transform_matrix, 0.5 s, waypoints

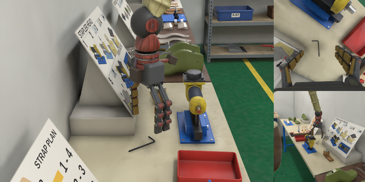R 633 262 882, 1 0 -100, -61 79 0, 117. Base. Camera 583 1171 1355, 8 -92 -39, -100 -7 -3
matrix: -0.792 -0.610 0.008 0.633 -0.610 0.792 0.004 0.262 -0.009 -0.001 -1.000 0.882; gripper: 0.117
base: 0.000 0.000 0.000

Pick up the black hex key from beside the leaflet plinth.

matrix: -0.789 -0.614 0.014 0.626 -0.614 0.789 0.008 0.252 -0.016 -0.002 -1.000 0.859; gripper: 0.055
